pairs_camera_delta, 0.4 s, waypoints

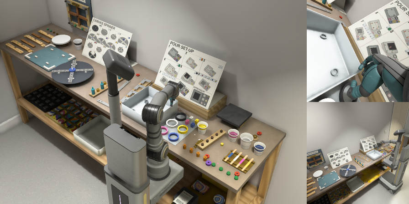R 112 5 2112, 0 79 61, 22 -60 77, 21, tips 13 16 90, 14 62 91, 5 37 62. Base. Camera 2248, -1 -79 -61

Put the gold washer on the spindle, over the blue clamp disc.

position x=+121 y=+48 z=-48 rotation rx=+0.0 ry=+21.7 rz=+16.3 grip=+1 thumb thumb_x=+0 thumb_y=-1 thumb_z=+0 index index_x=+0 index_y=+0 index_z=+0 middle middle_x=+0 middle_y=+0 middle_z=+0
